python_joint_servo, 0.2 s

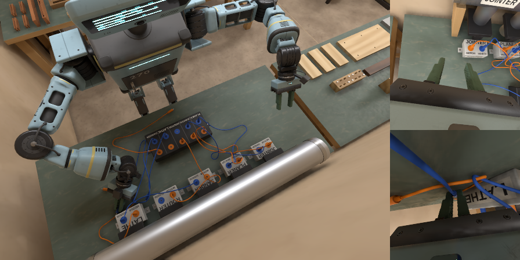R joints 114 45 -123 104 31 -83 -52, 569 -375 16, 55 -57 -61, 73 68 2, 11. L joints 145 87 -116 111 83 -56 17, 525 463 199, 61 -11 -79, -18 -98 0, 44. Torso joints 422. Base. Camera 725 -95 935, -34 19 -92, 45 89 2
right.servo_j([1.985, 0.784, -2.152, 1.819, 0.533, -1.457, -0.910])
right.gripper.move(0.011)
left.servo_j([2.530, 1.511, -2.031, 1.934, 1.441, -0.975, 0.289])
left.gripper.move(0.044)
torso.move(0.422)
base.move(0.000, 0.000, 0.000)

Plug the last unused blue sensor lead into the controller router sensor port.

right.servo_j([2.017, 0.805, -2.140, 1.887, 0.549, -1.504, -0.916])
right.gripper.move(0.000)
left.servo_j([2.531, 1.512, -2.031, 1.936, 1.441, -0.976, 0.289])
